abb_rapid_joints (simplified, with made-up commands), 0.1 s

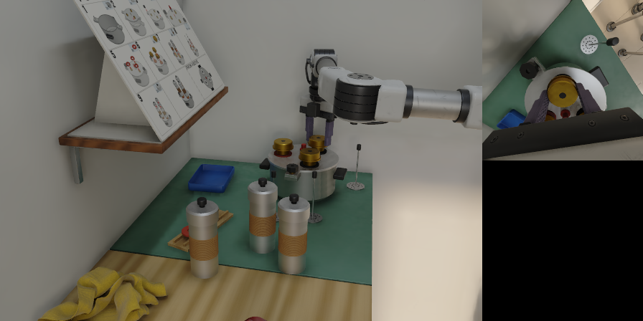R joints -21 93 90 94 87 90 40, 729 -239 145, 1 0 -100, -92 39 -1, 52. Torso joints 665. Base. Camera 466 1092 633, 33 -86 -38, -94 -35 -1
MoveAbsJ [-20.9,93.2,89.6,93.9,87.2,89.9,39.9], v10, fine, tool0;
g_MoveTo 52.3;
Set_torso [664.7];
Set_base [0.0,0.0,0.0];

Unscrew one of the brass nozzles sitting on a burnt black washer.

MoveAbsJ [-21.2,93.6,90.0,93.8,86.3,89.3,8.3], v20, fine, tool0;
g_MoveTo 42.6;
Set_base [0.0,0.1,0.0];
